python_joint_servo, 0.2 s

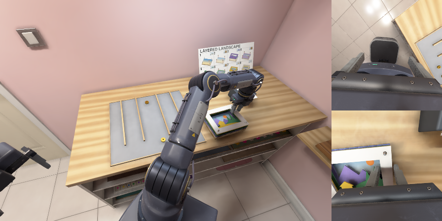R joints 90 48 -48 49 45 77 -79, -118 -764 66, 0 0 -100, -72 -69 0, 34. L joints -47 25 -5 86 -13 83 45, 377 -12 292, 0 0 -100, 0 -100 0, 110. Torso joints 479. Base. Head -64 48. Camera 5 -74 692, 29 -61 -74, -90 -43 0
right.servo_j([1.578, 0.831, -0.839, 0.857, 0.787, 1.350, -1.382])
right.gripper.move(0.034)
left.servo_j([-0.816, 0.435, -0.088, 1.503, -0.222, 1.447, 0.786])
left.gripper.move(0.110)
torso.move(0.479)
base.move(0.000, 0.000, 0.000)
head.move(-1.126, 0.833)

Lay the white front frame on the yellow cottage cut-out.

right.servo_j([1.576, 0.831, -0.841, 0.861, 0.787, 1.347, -1.382])
right.gripper.move(0.042)
head.move(-1.123, 0.834)
